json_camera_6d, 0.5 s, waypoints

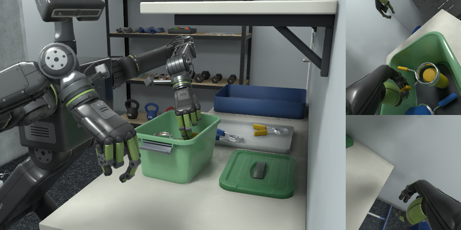R -105 105 682, 0 96 28, 90 12 -42, 24, tips 15 27 124, 23 66 126, 6 66 125, -10 40 66, -22 39 59. L 44 58 1120, 21 94 27, 0 -27 96, 5, tips 15 -38 124, 23 -58 125, 6 -58 125, -10 -42 56, -22 -41 51. Base. Camera 487, 0 -96 -28
{"right": {"position": [-0.105, 0.105, 0.682], "rotation": [0.441, -0.250, 0.862, 0.898, 0.125, -0.423], "gripper": 0.024, "thumb": [0.015, 0.027, 0.124], "index": [0.023, 0.066, 0.126], "middle": [0.006, 0.066, 0.125], "ring": [-0.010, 0.040, 0.066], "little": [-0.022, 0.039, 0.059]}, "left": {"position": [0.044, 0.058, 1.120], "rotation": [-0.977, 0.204, 0.061, 0.003, -0.272, 0.962], "gripper": 0.005, "thumb": [0.015, -0.038, 0.124], "index": [0.023, -0.058, 0.125], "middle": [0.006, -0.058, 0.125], "ring": [-0.010, -0.042, 0.056], "little": [-0.022, -0.041, 0.051]}, "base": [0.000, 0.000, 0.000]}

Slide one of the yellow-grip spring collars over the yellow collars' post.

{"right": {"position": [-0.105, 0.106, 0.682], "rotation": [0.441, -0.250, 0.862, 0.898, 0.125, -0.423], "gripper": 0.025, "thumb": [0.015, 0.027, 0.124], "index": [0.023, 0.066, 0.126], "middle": [0.006, 0.067, 0.125], "ring": [-0.010, 0.040, 0.067], "little": [-0.021, 0.039, 0.059]}, "left": {"position": [0.044, 0.119, 1.137], "rotation": [-0.977, 0.204, 0.061, 0.004, -0.271, 0.963], "gripper": 0.000, "thumb": [0.019, -0.064, 0.113], "index": [0.021, -0.044, 0.120], "middle": [0.005, -0.046, 0.119], "ring": [-0.010, -0.043, 0.056], "little": [-0.021, -0.041, 0.051]}, "base": [0.000, 0.000, 0.000]}
